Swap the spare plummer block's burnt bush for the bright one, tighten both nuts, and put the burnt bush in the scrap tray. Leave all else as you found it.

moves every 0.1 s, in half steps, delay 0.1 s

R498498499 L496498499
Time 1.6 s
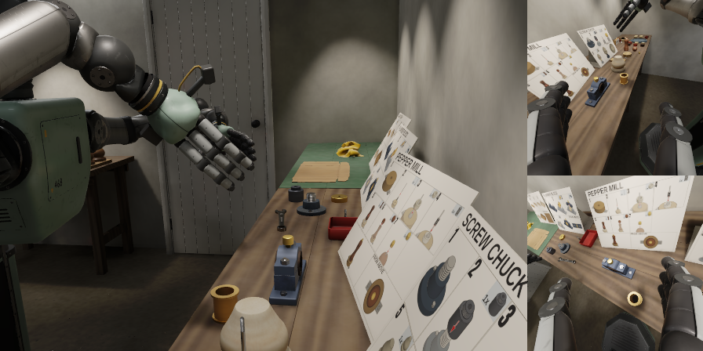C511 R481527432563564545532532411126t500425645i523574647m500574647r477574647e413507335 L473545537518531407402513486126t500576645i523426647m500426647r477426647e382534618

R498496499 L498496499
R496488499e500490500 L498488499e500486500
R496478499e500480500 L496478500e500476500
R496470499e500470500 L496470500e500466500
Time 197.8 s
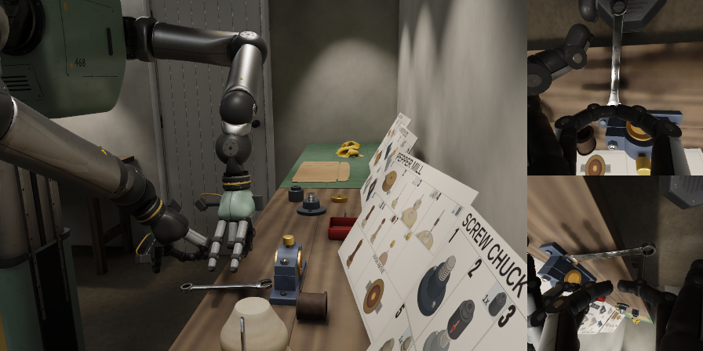C511 R462589464547580537416528547005t500488629i523602629m500510631r477601631e418501364 L486589463504599488533510594000t500509630i523398629m500495630r477398630e491479535

R497500501 Lt500492494i500506505m500513492r500506505
Li500506505m500512493r500508506
Li500506505r500507506
Li500507505r500506505
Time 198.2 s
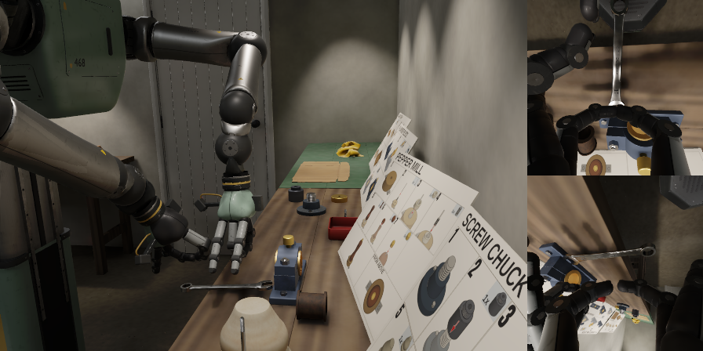C511 R462589464547580537416528547005t500488629i523602629m500510631r477601631e418501364 L486588462504599489533510594000t500509629i523405635m500497630r477405636e491479534

Li500507504r500507504
R490498492 Lt500494496i500503502m500509495r500504502
R474494473 Lt500502499i500495497m500498498r500499499
R459490451 L493502501501500498500t500511500i500490493m500486501r500485489
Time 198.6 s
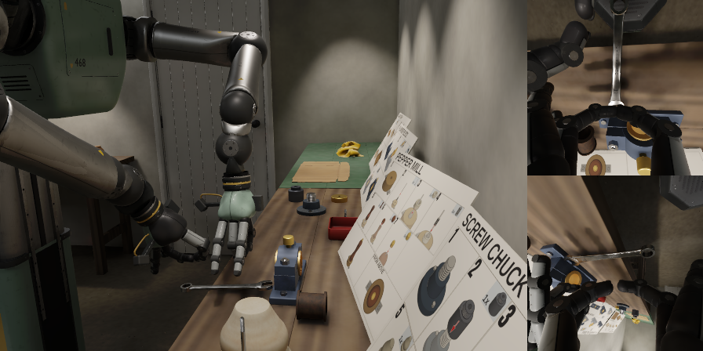C511 R461589463547580537416528547005t500488629i523602629m500510631r477601631e417501364 L486589463504599488533510594000t500509629i523410638m500496630r477414642e491479534

R446488435 L486506503501498496500t500514501i500489491m500482501
R446488435 L481510503501496496500r500488491
R454490447 L481512503501496496500r500493494
R472492467 L483512506t500503500
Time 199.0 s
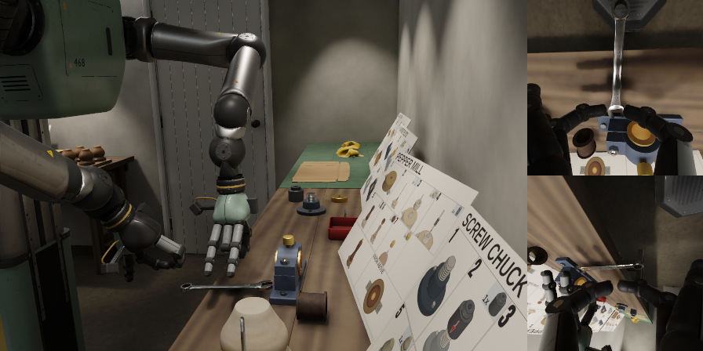C511 R450586449547580537416528547005t500488629i523602629m500510631r477601631e401494355 L483590462506599490531508595024t500521630i523399630m500480630r477400632e490481533

R487496489 L484512507501496498500m500499500
L484514507503496499500t500501499
L485514505503498499500
L488512504
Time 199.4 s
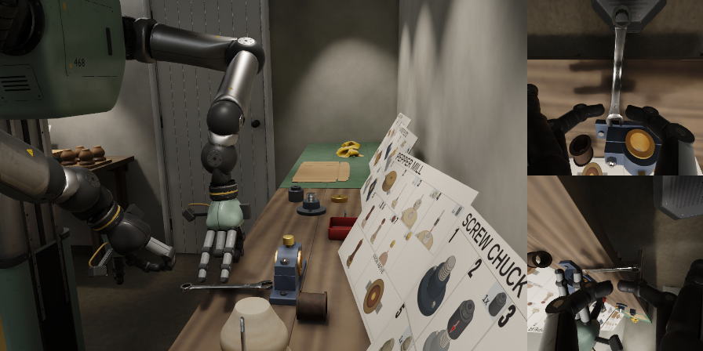C511 R448586446547580537416528547005t500488629i523602629m500510631r477601631e395491353 L480594463507599491529506595027t500523629i523397629m500478631r477398629e489484531

L488512504501498498500
L488512504
L490512504
L491512505
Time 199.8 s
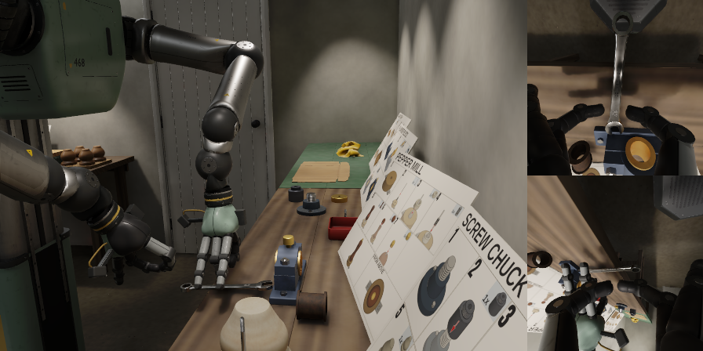C511 R448586446547580537416528547005t500488629i523602629m500510631r477601631e395491353 L477597464508599492528505596027t500523629i523397629m500478631r477398629e489486530

L491512505
L492508503
L495504502
hold
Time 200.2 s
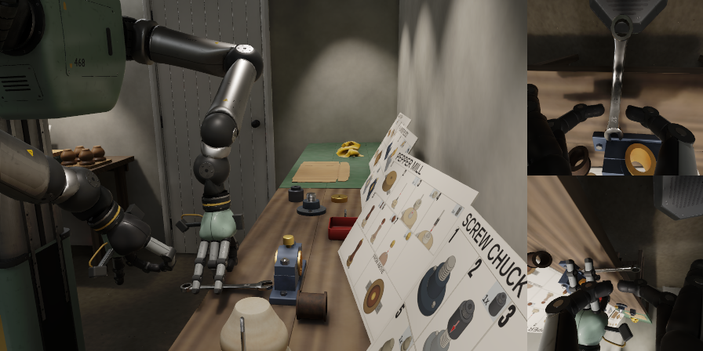C511 R448586446547580537416528547005t500488629i523602629m500510631r477601631e395491353 L476599464508599492528505596027t500523629i523397629m500478631r477398629e488488530

L497500501
hold
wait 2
L497518501499500497500
L496534500498500495500
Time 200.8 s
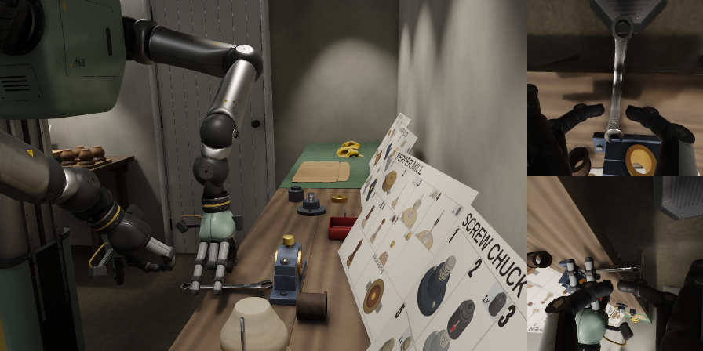C511 R448586446547580537416528547005t500488629i523602629m500510631r477601631e395491353 L476601464509599492528506596027t500523629i523397629m500478631r477398629e488489530

L496534500497500497500
L497524501e495512496
L499520504
L499516502
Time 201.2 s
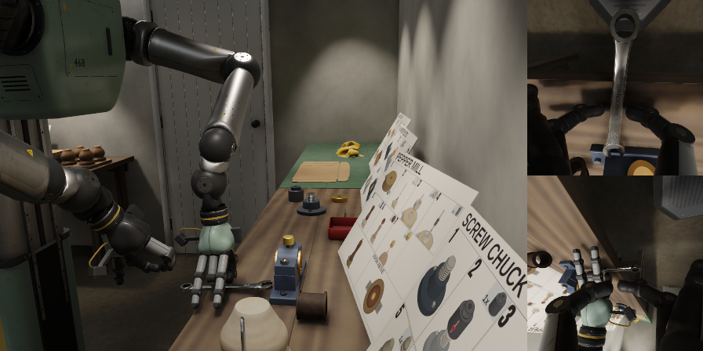C511 R448586446547580537416528547005t500488629i523602629m500510631r477601631e395491353 L476607464510599491529506596027t500523629i523397629m500478631r477398629e486492529

L499508502
hold
Lt500501502
hold
Lt500500502m500502500
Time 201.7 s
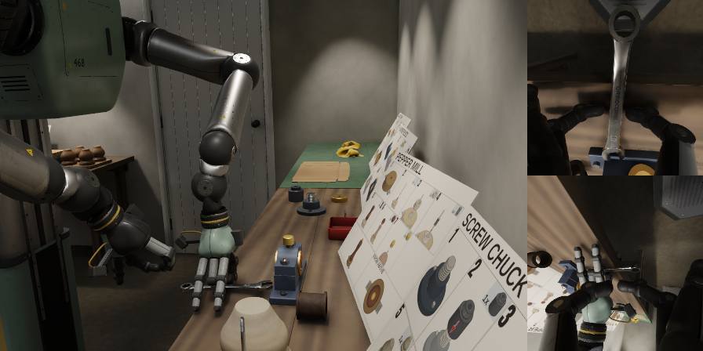C511 R448586446547580537416528547005t500488629i523602629m500510631r477601631e395491353 L476608464510599491528506596027t500523627i523397629m500478630r477398629e486493528

L499498502498500499500t500496502m500505500
L499492502
L497492501t500496501m500505500
Lt500496500m500505500
Lm500505500
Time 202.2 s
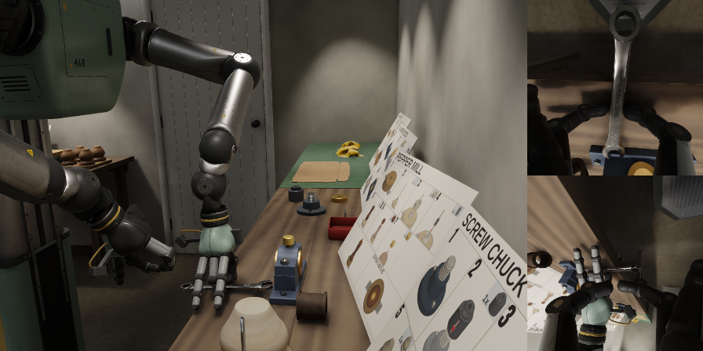C511 R448586446547580537416528547005t500488629i523602629m500510631r477601631e395491353 L476607463510599490528506596019t500520629i523397629m500483630r477398629e486493529

Lt500502500m500505500
Lt500501499m500501499
L499498502t500497498i500502502m500505497r500501501
L499494504t500494497i500504504m500508495r500504504
